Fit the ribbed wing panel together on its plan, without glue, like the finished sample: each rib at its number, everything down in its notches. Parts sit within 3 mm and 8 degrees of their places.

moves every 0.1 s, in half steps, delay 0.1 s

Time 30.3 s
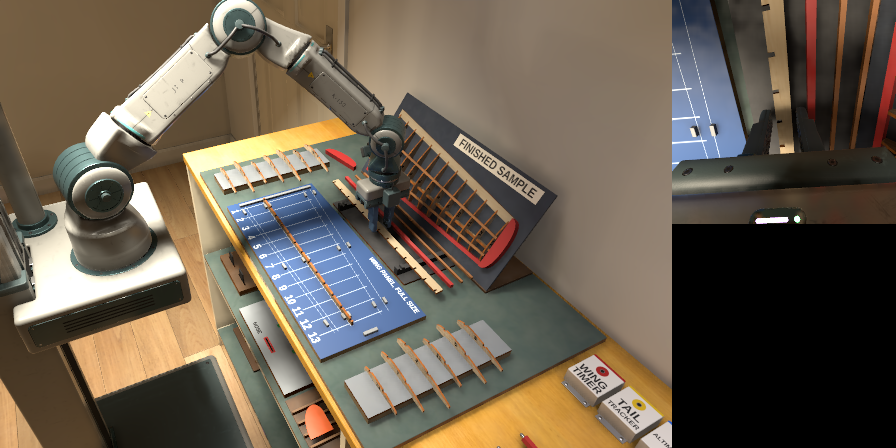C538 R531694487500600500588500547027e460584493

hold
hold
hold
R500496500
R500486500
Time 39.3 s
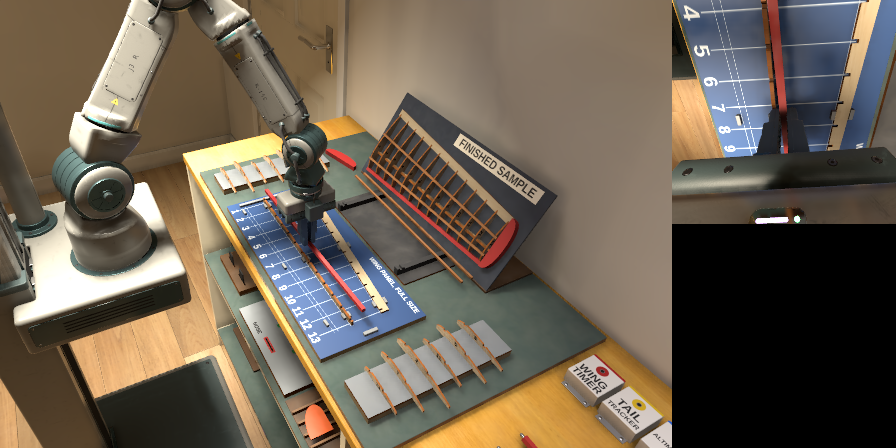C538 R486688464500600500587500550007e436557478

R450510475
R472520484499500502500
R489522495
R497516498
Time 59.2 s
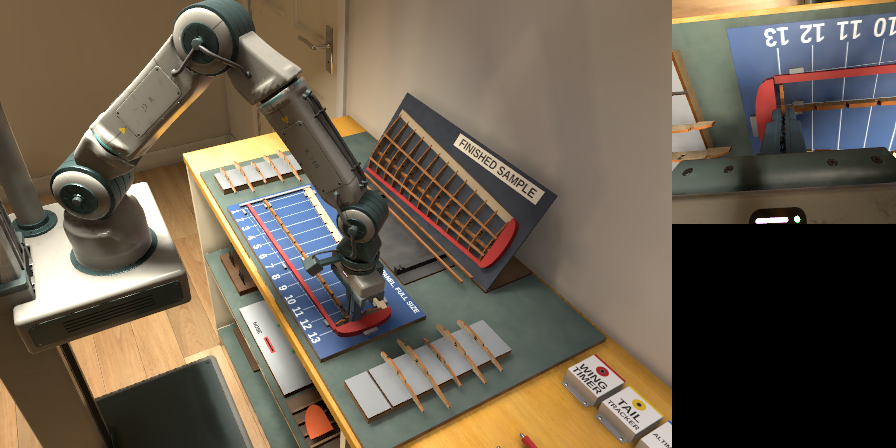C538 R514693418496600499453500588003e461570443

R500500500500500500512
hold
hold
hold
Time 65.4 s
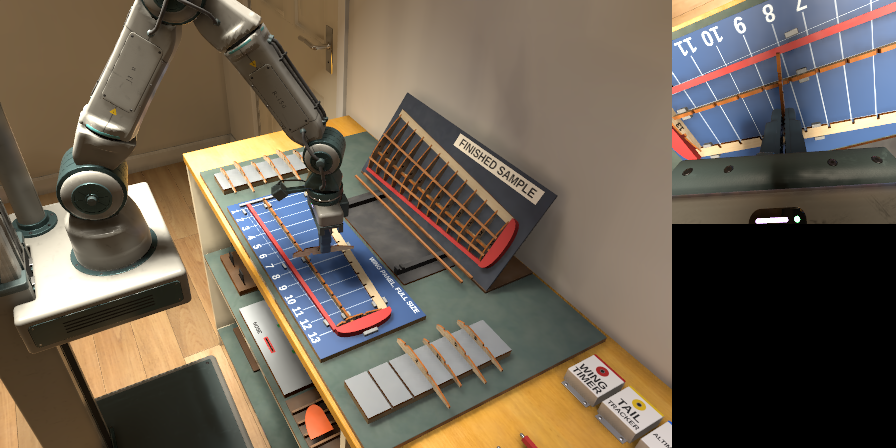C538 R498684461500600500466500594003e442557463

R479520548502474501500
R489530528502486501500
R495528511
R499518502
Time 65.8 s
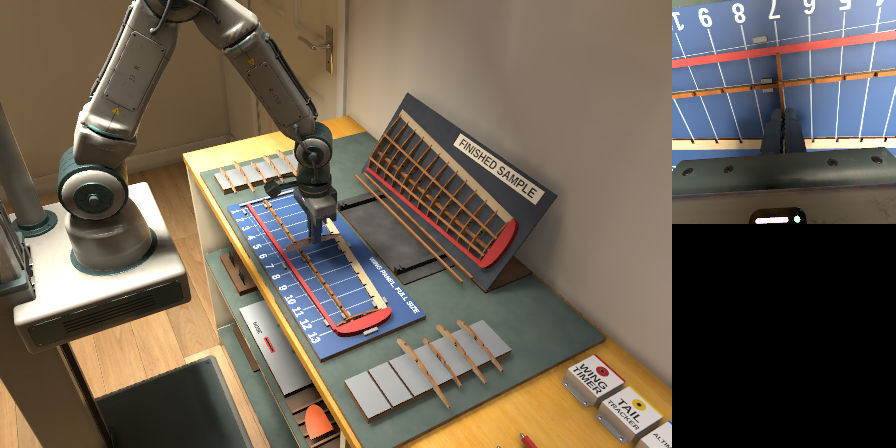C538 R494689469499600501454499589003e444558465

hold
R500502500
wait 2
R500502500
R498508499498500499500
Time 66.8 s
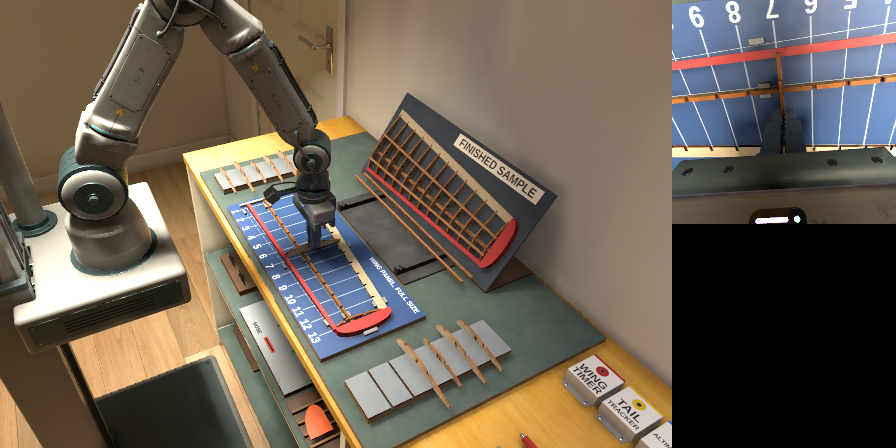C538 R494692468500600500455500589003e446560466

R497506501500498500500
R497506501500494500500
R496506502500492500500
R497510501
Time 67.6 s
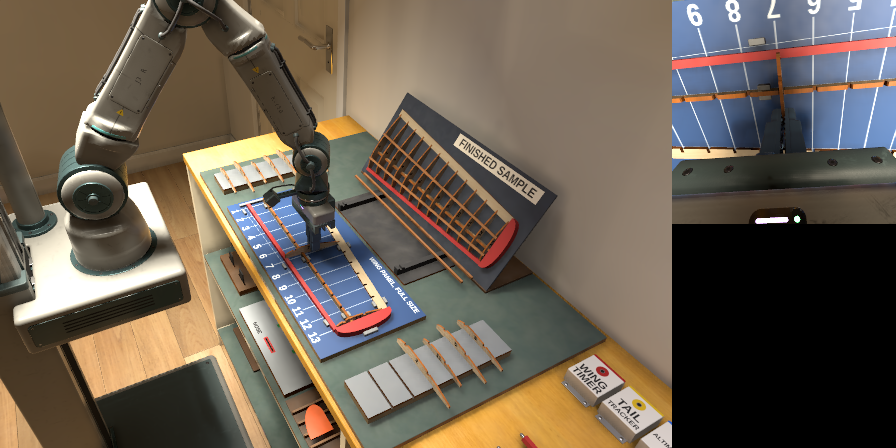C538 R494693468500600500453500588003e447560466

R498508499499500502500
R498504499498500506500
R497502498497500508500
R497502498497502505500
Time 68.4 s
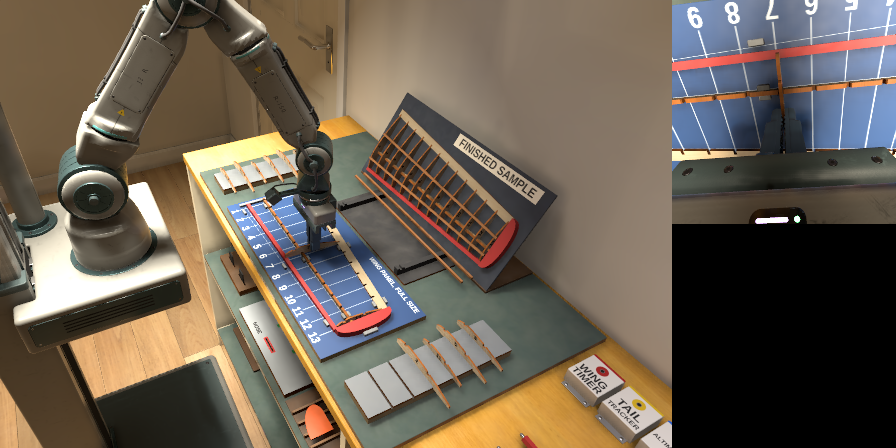C538 R494693468498600499455500589003e447561467

R498504499499496502500
R497504501499494502500
R496504502500494500500
R497506501501498498500
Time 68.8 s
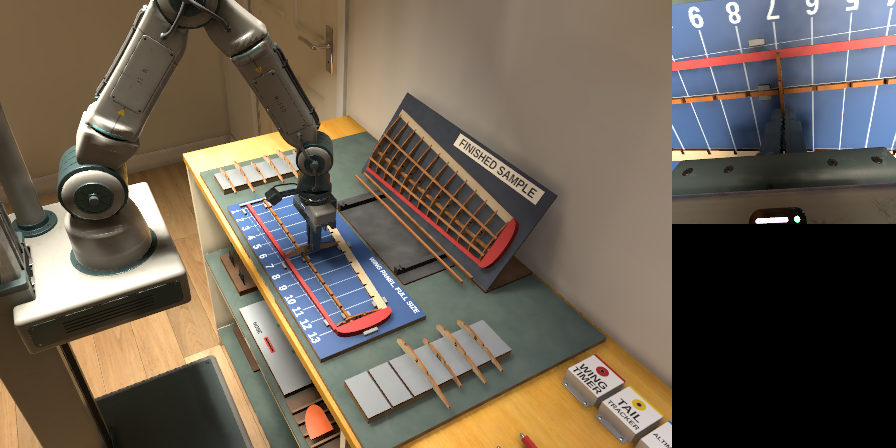C538 R494693468498600499453500588003e447560467

R498508499502502497500
hold
hold
hold
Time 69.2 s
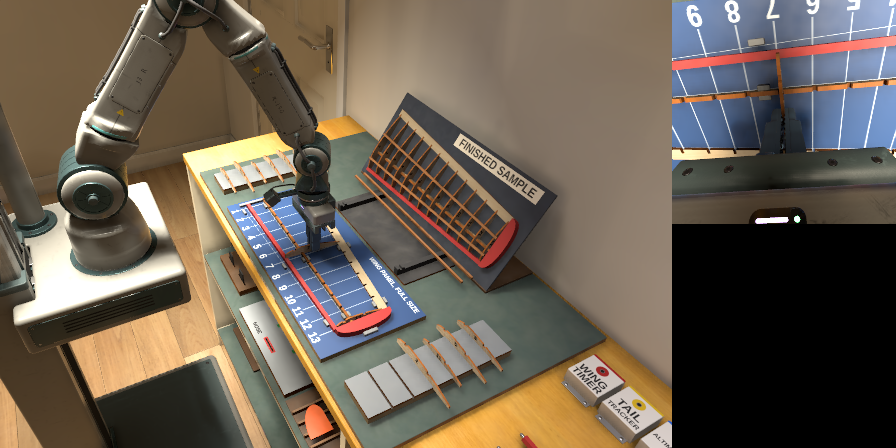C538 R494693468500600500454500589003e447560466

hold
hold
R500506500
R500502500500500500500
R501498498
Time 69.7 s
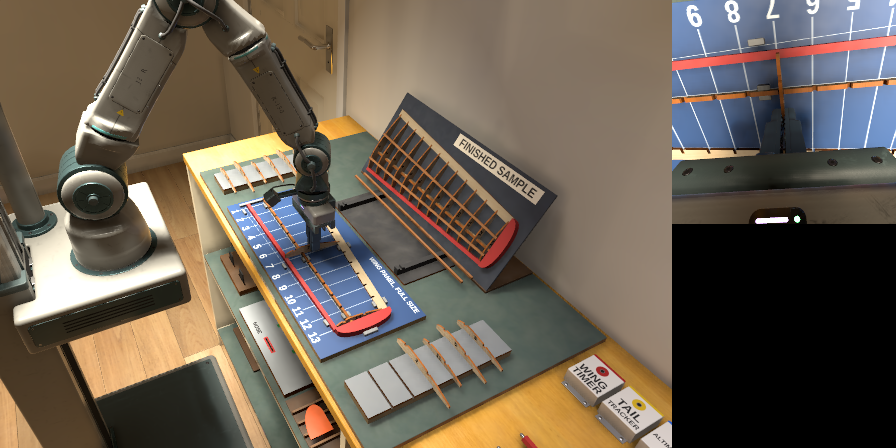C538 R494693468500600500454500589003e447560466

R501496498
hold
hold
R502500501
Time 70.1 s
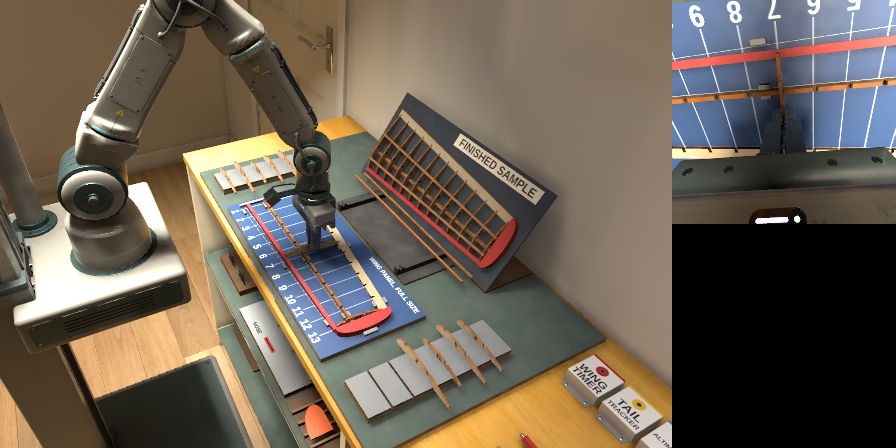C538 R494693468500600500454500589003e446560466

R502502501502500497500
R502504501502500494500
R498504499502500494500
R497506501503498495500
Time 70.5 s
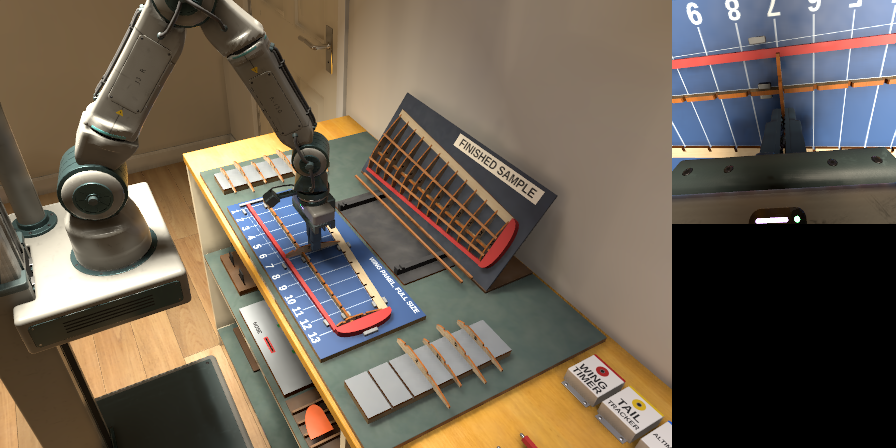C538 R494693468503600501454501589003e446560466

R497508501503500495500
R498508499
R498508499501500498500
hold
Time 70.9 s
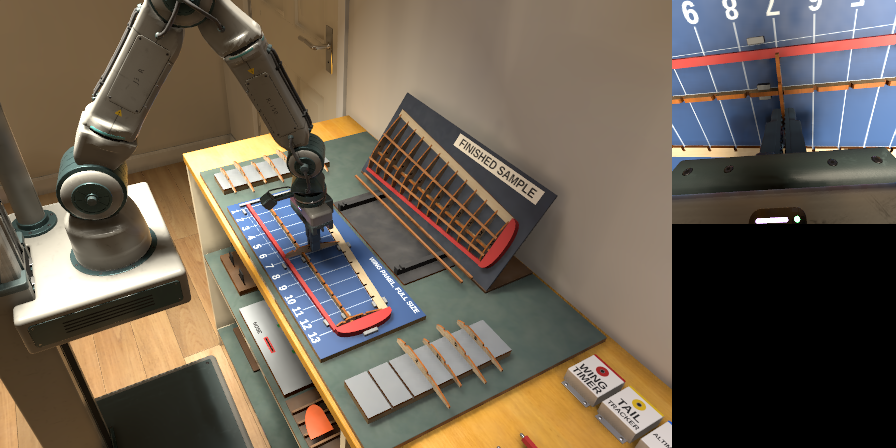C538 R494693468505600502453500588003e446559464

hold
R500500500
hold
hold
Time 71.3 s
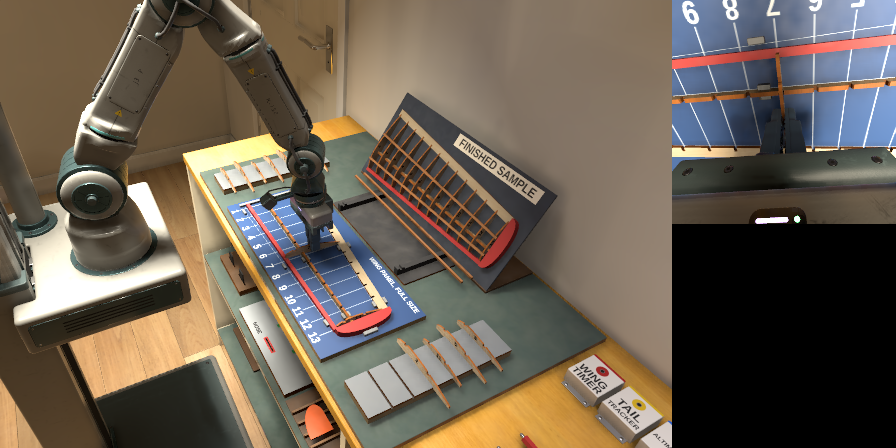C538 R494693468505600502453500588003e446559464

hold
R500500500500500500512
hold
hold
hold
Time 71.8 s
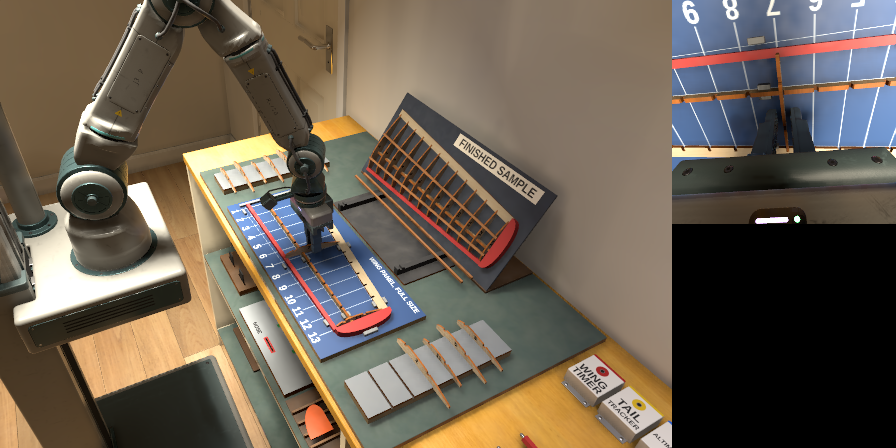C538 R494693468505600502453500588015e446559464

hold
R500496500
R498492499
R498486499
R498484499
hold
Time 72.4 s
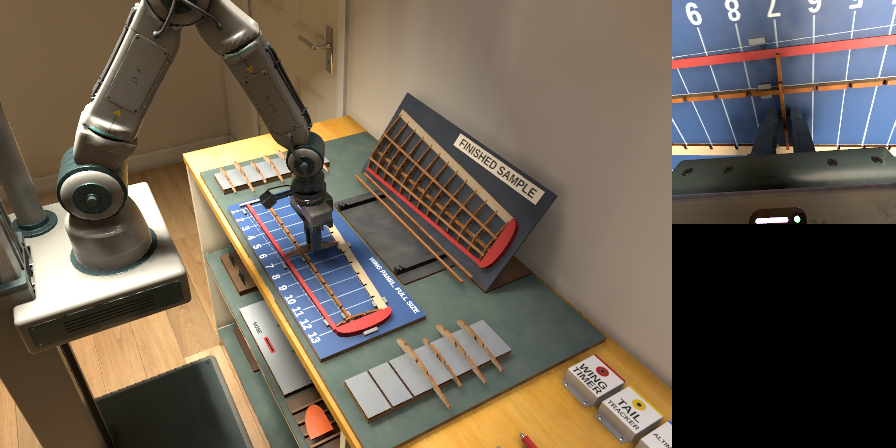C538 R494691468505600503453500588015e444558464

R500496500
hold
hold
R500494500
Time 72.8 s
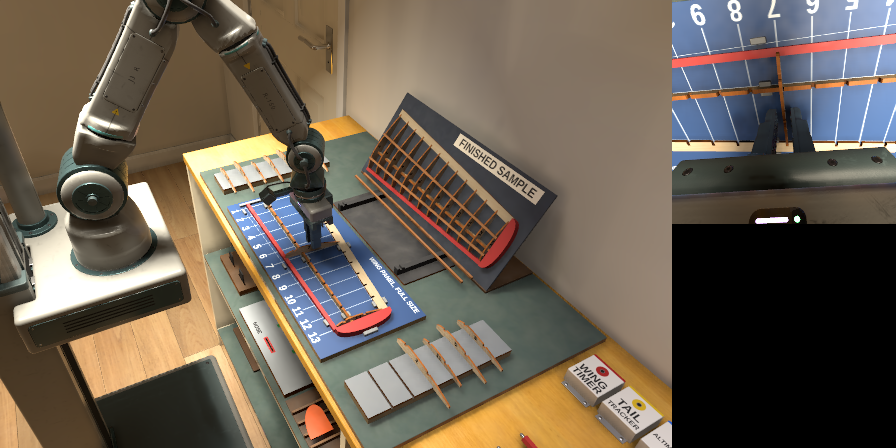C538 R494690468505600502453500588015e443558464

R500486500500500500485
R496482502
R487482509
R468488524499498502500
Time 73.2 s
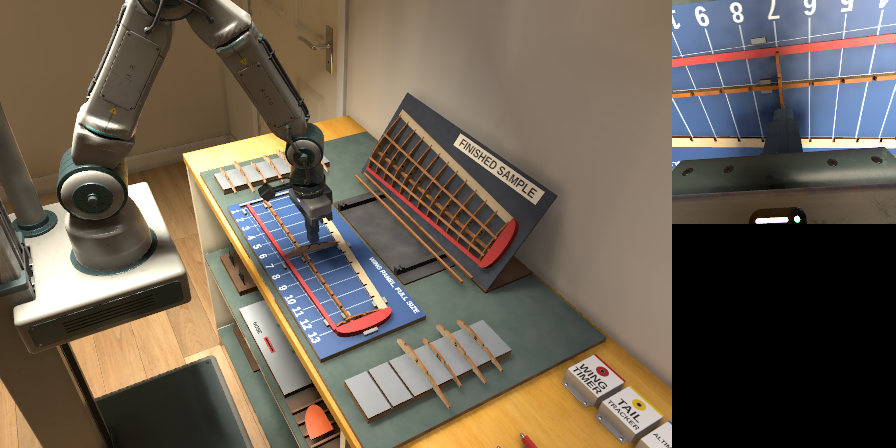C538 R493687469505600502453500588000e440556464

R448494540498496503500
R431498555497496505500
R422500562498496506500
R432502554498496506500
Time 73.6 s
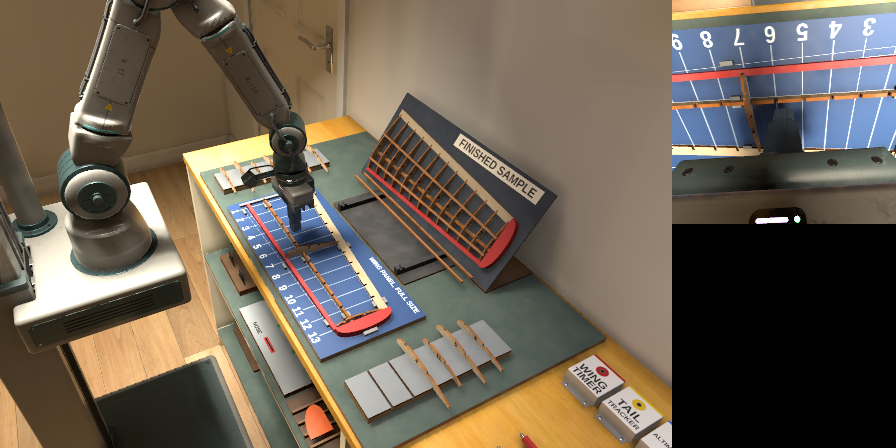C538 R479686479502600501451500587000e432553468

R449504539
R472514522
R486522510
R495522504
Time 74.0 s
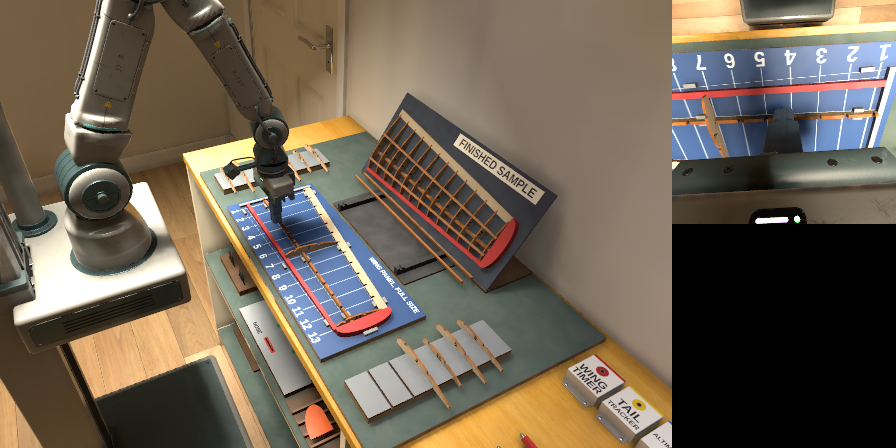C538 R472689484501600500450500587000e431553471

R500516500
R500508500
R500504500499500502500
R500500500
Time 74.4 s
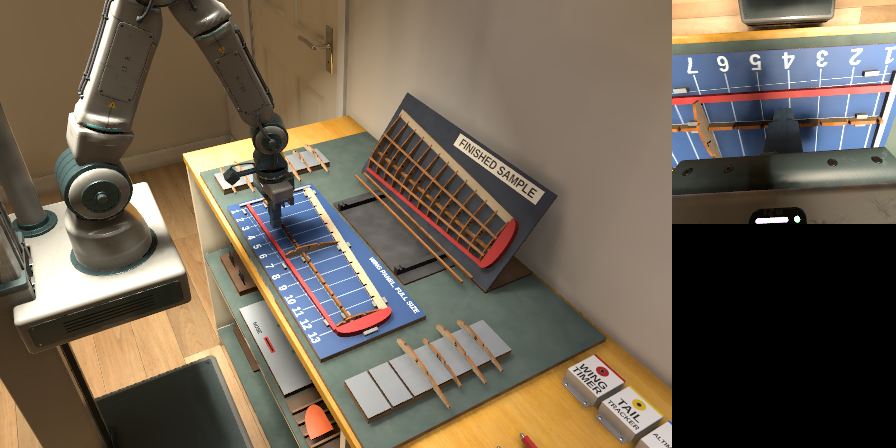C538 R472691485500600500450500586000e433554472

hold
R501500498
R501510498
R500518500
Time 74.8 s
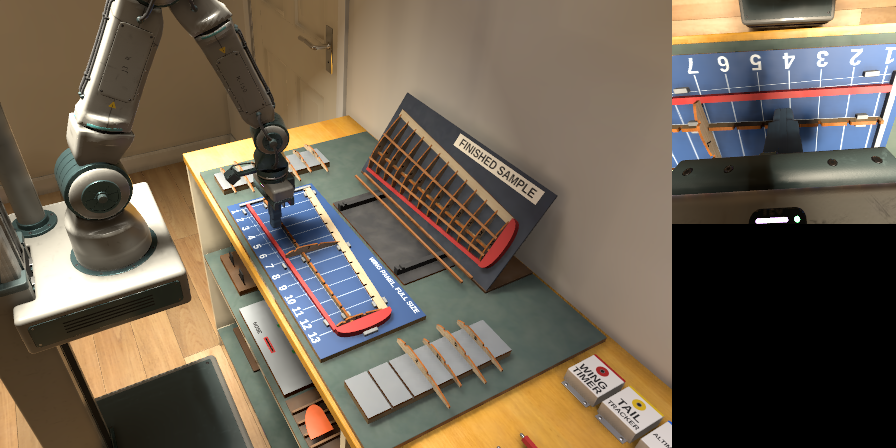C538 R472692484500600500450500586000e434555473

R498520499
R497516498
R495510497
R492506497
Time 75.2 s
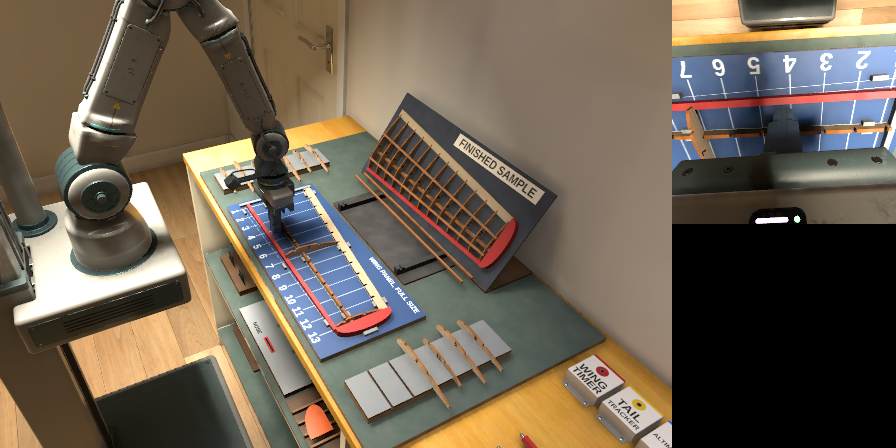C538 R471695484500600500450500587000e437556474

R491502496
R492500495
R492500495
R492500495
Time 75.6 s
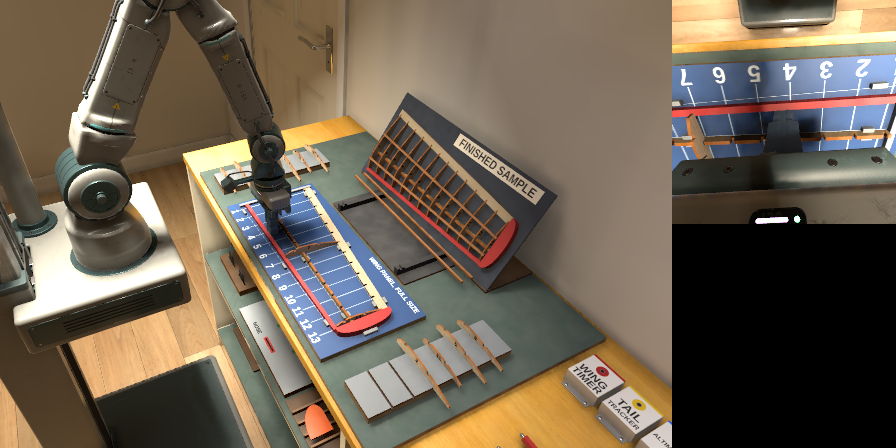C538 R470696483500600500450500587000e436556473

R494500498
R497500498
R498500499
hold
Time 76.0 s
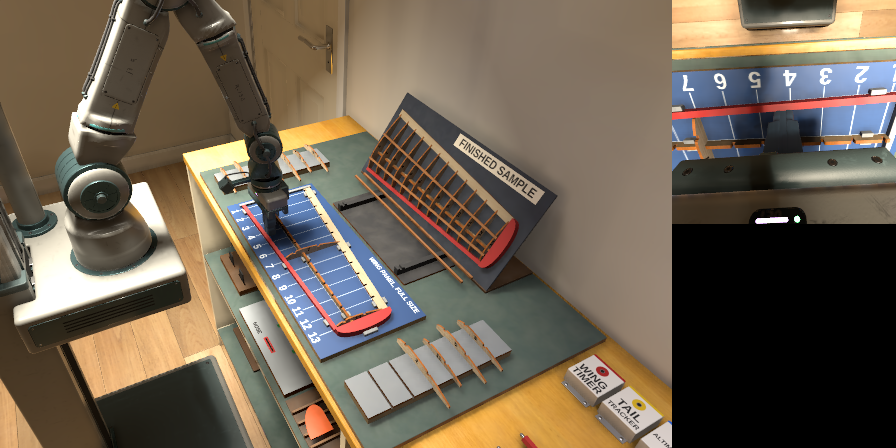C538 R469696483500600500450500586000e436556473

hold
R502498501
R505496503
R505490503
R505484503500498500515
R502474501
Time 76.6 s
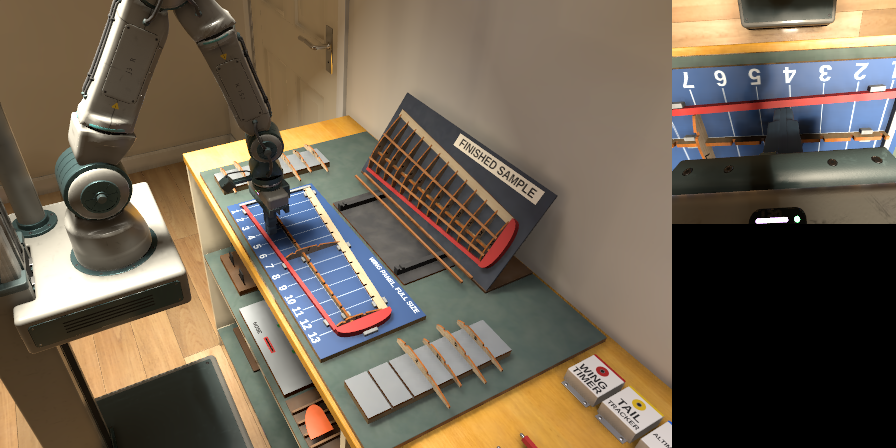C538 R469694483500600500450500586000e434555472

R499468502500502500500
R495466508500510500500
R487470520500518500500
R475480543500534500500
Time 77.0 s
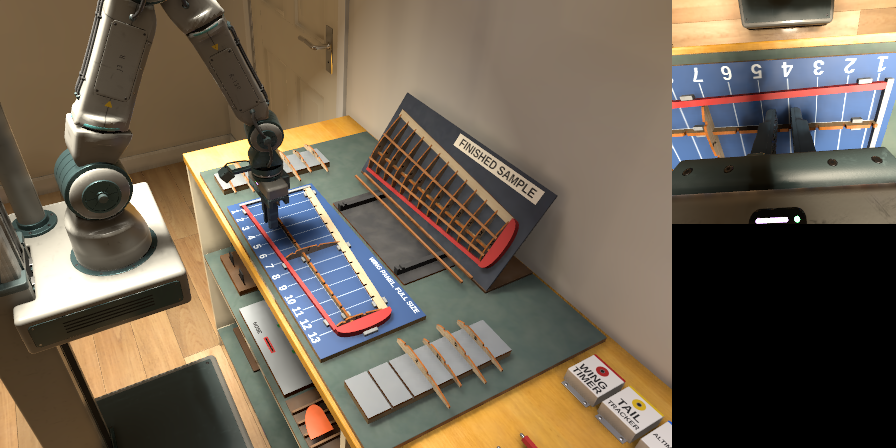C538 R469688485500600500453500588015e427552471

R463492562500552500500
R455500578500564500500
R450502585502570501500
R446500587502572501500
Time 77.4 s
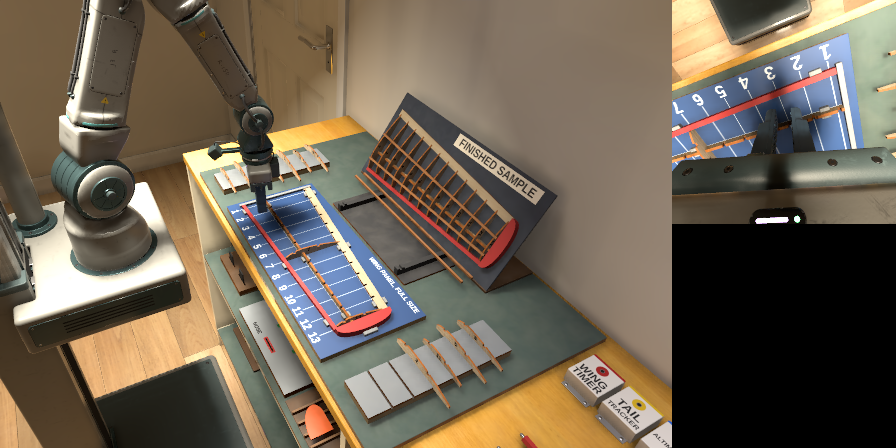C538 R461686498500600499490501599015e420551478

R446500587500574500500
R448500588500574500500
R449500586502574501500
R448500585502572501500
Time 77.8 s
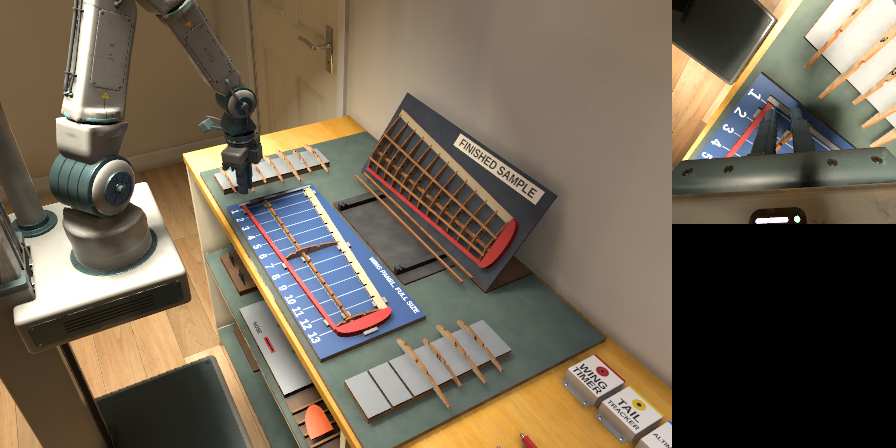C538 R449686516500600499542501591015e411553488

R449498583502570501500
R455498578500564500500e450516544
R463500564500556500500e453516539
R472502546500540500500
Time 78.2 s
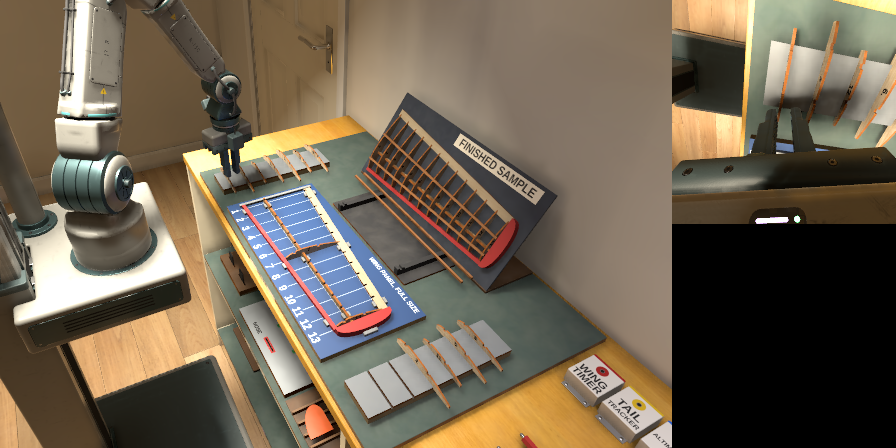C538 R439686532500600499579501561015e401556497

R482502529502526501500
R493504515
R498510503500504500500
hold
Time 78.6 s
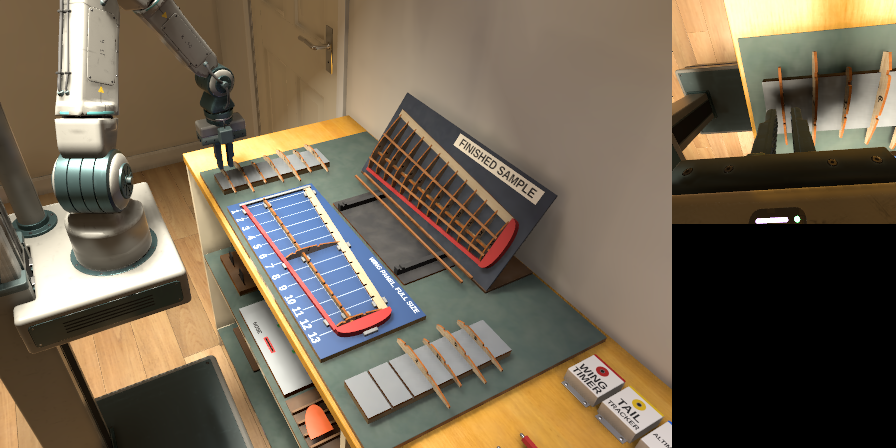C538 R436687538499600500588501547015e399558500

hold
hold
hold
hold
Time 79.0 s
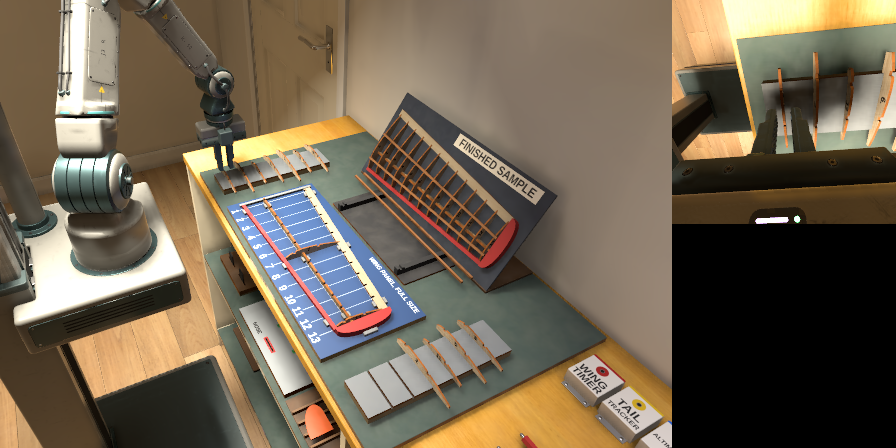C538 R436688538500600499588501547015e399558500

R508512484
R512522470499500497500
R511526476
R503522492
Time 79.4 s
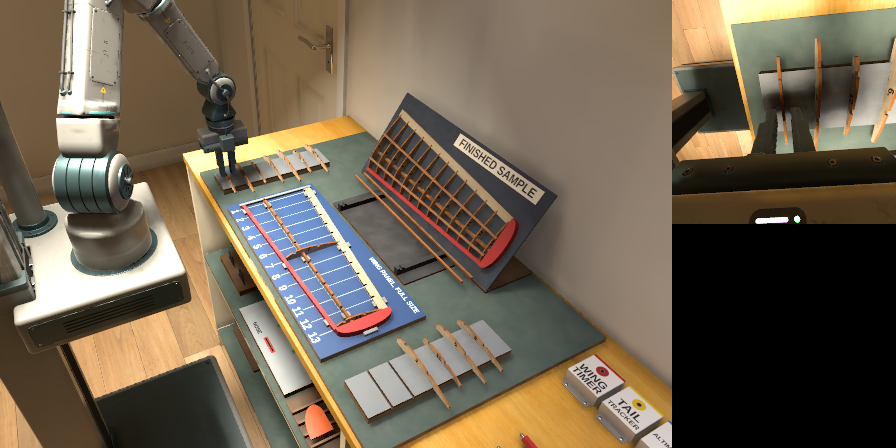C538 R437691534501600499588500547015e401559501

R501518498
R501512498
R500506500
R500502500500500500485
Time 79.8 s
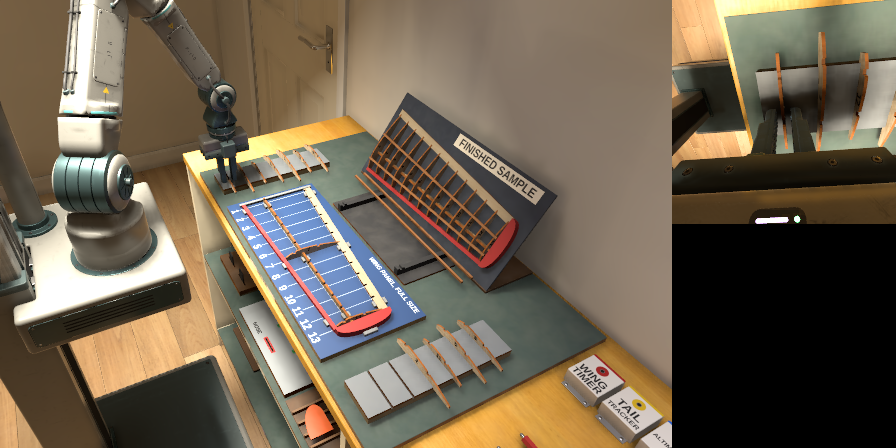C538 R437694533501600499588500547015e402560503

hold
R500500500
hold
R500498500
R500486500
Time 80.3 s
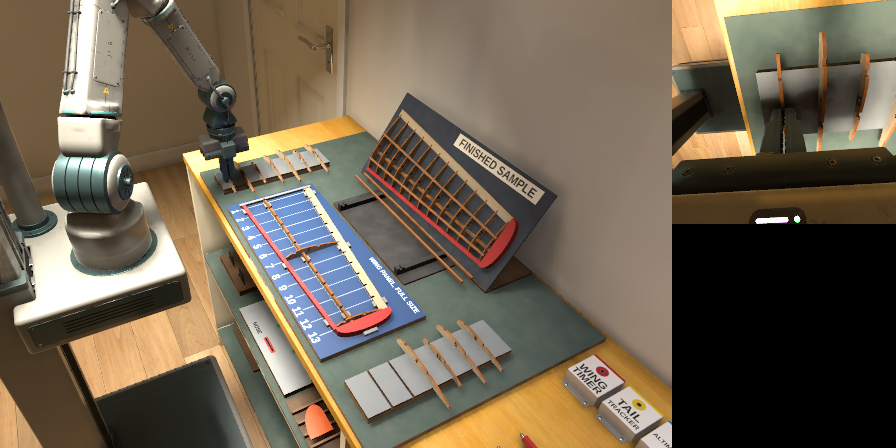C538 R437694533501600499588500547003e402560503

R502470497500498500500
R511454486500492500500
R524452470500484500500
R545466441500470500500
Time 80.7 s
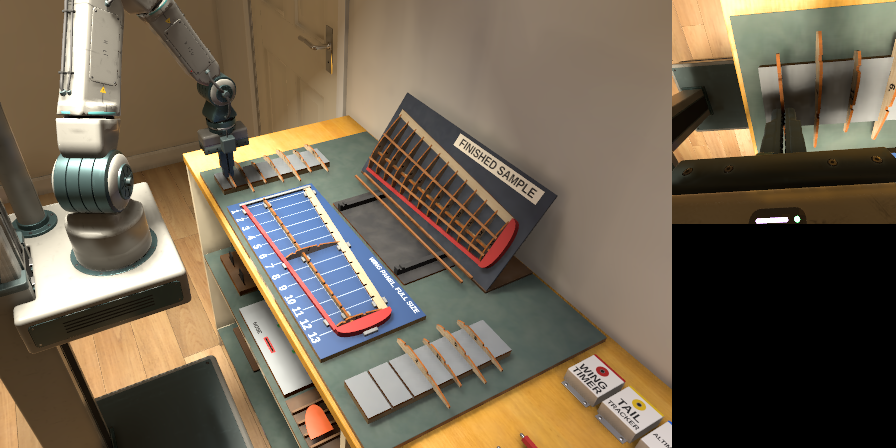C538 R439687532501600499586500550003e401556496

R566486416500456500500
R579498399500446500500
R586500392500440500500
R588500385498438499500
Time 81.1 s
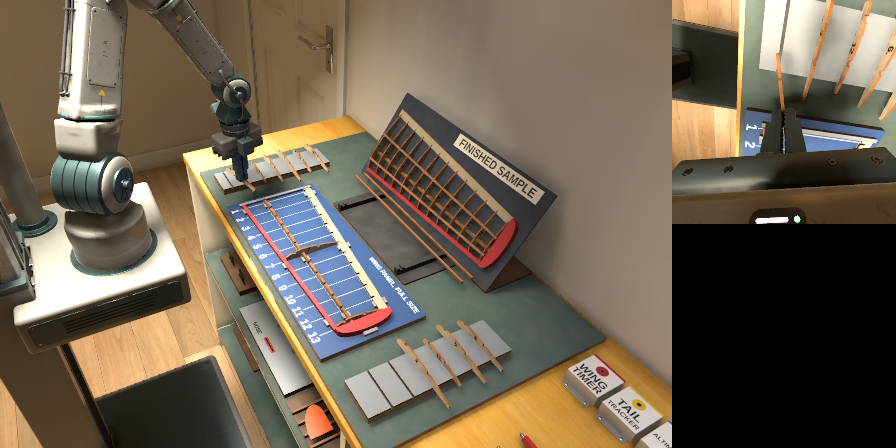C538 R453684514501600500565499576003e413552486

R588500385498438499500
R587500387498440499500
R590500387498440499500
R588502385498438499500
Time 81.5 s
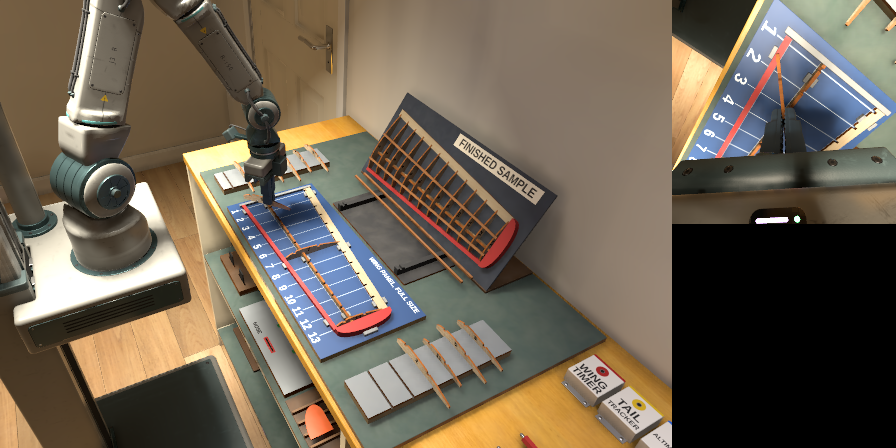C538 R472684491501600500527499596003e426552476

R588500385500438500500
R587500387499440502500
R585500390497442501500
R576502404498448499500
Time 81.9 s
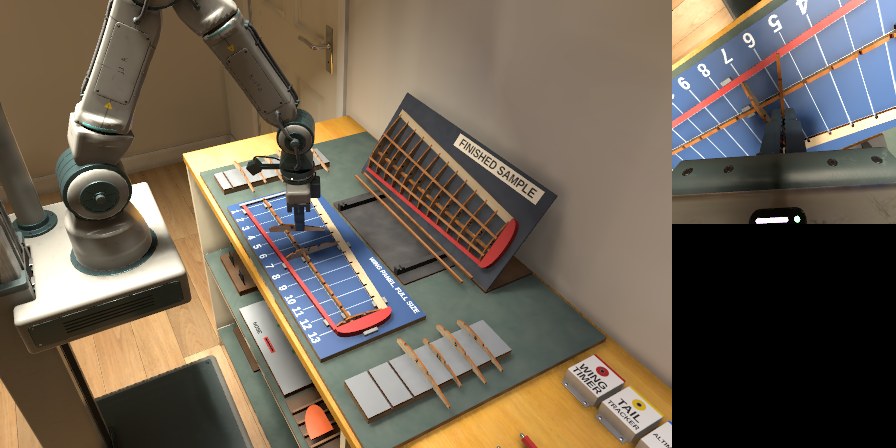C538 R491684468499600501483499599003e439556465

R560504422500456500500
R540518445500470500500
R524530470498484499500
R512530489499492497500
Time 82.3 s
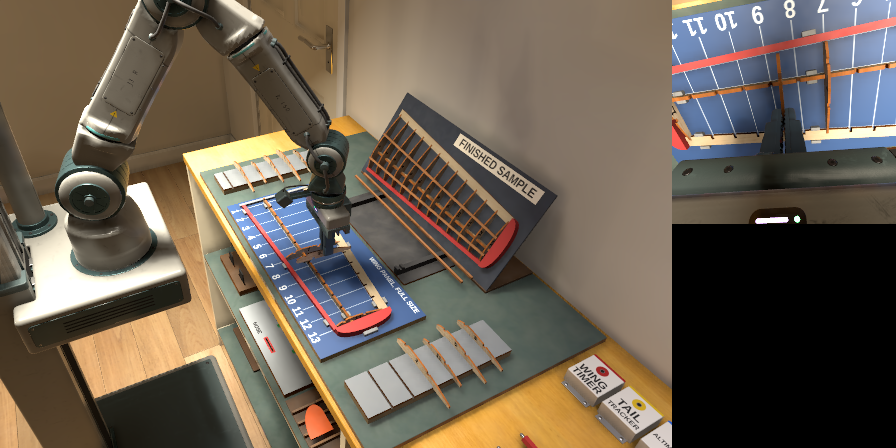C538 R503687453499600501457499590003e448560459

R504520498
hold
R498502499
hold
